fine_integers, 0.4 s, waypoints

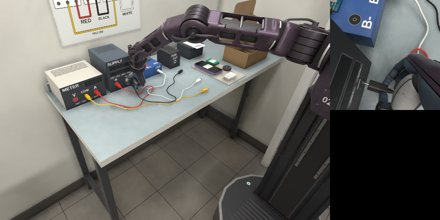R 354 -695 805, 51 -47 -72, -76 14 -63, 3, tips 12 26 91, 15 47 92, 5 38 53, -9 36 47, -18 35 43. Base. Camera 740 53 1322, -49 -61 -62, -79 61 2
35365,-69540,80534,-16345,22502,-10946,338,1195,2630,9062,1544,4693,9185,535,3764,5272,-859,3640,4665,-1824,3466,4293,0,0,0

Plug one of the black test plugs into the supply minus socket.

35532,-71484,80866,-16176,22813,-11518,0,1561,4593,7994,1936,2915,7818,534,3692,5321,-859,3640,4763,-1762,3389,4361,-4,15,-3
